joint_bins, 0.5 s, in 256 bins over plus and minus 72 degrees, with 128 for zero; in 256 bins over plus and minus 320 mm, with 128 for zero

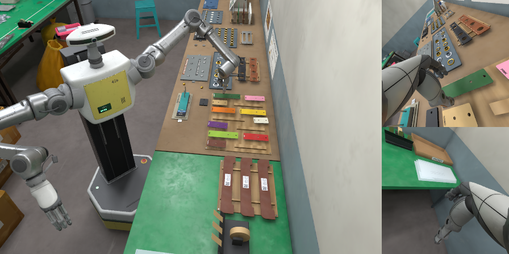R joints 7 96 -10 135 62 -59 56, 518 -427 191, 0 0 -100, 100 0 0, 104, tips 9 -10 133, 25 112 135, 7 113 135, -11 113 131. L joints 61 120 -102 99 -98 78 -42, 209 719 79, -1 -1 -100, 80 -60 0, 65, tips 12 -10 134, 26 -92 135, 7 -91 136, -11 -44 71. Torso joints 658. Base. Camera 1272 -376 1139, -58 45 -68, 62 78 -2

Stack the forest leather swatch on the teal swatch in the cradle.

128 128 128 128 128 128 128 255 128 128 128 128 128 128 128 128 128 128 128 128 123 120 123 122 123 114 124 160 128 128 128 128 128 128 128 128 128 128 128 128 128 128 128 128
